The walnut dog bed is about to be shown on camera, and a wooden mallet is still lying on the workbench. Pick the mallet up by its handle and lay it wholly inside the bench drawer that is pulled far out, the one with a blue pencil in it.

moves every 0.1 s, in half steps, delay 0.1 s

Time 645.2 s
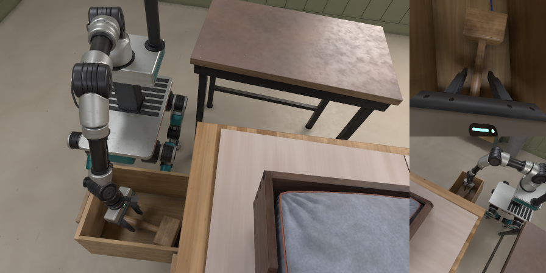C555 R458785336528596492472500404062e438641389

R509530497
hold
hold
R500502500500500500460
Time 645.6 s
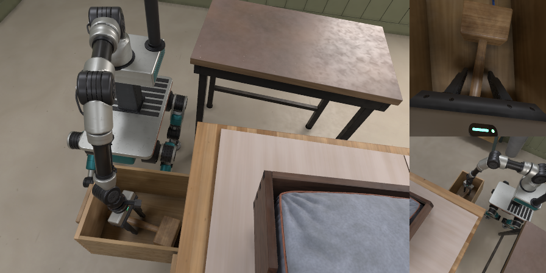C555 R460790335528596492472500404062e439648389

R498500499500500500460
R498500499500500500460
R498500499500500500466
hold
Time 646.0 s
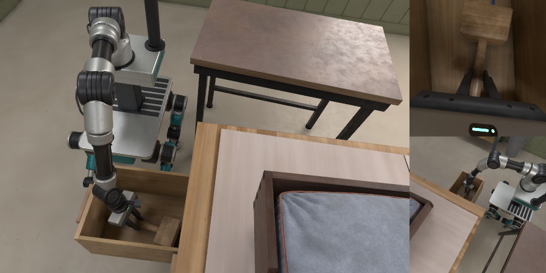C555 R460790335528596492472500404030e439648389

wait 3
R507476498
R514452496
R525420493
R532402491
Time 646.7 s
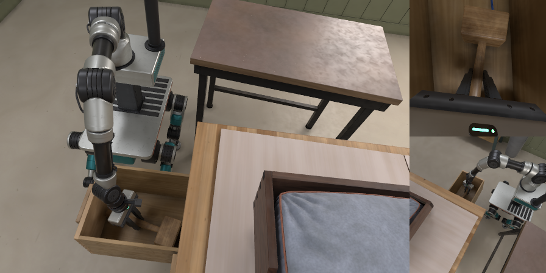C555 R461784335528596492472500404030e441643390

R542388488501498498500
R548382486499496496500
R557382484499490491500
R567386485498484487500
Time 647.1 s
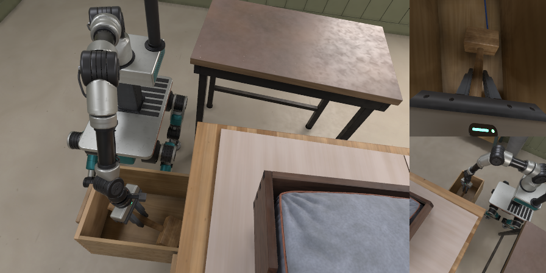C555 R469765333530595492474500404030e445629393

R583406503497478482500
R593432523496476478500
R591470545498478480500
R578500552497482482500
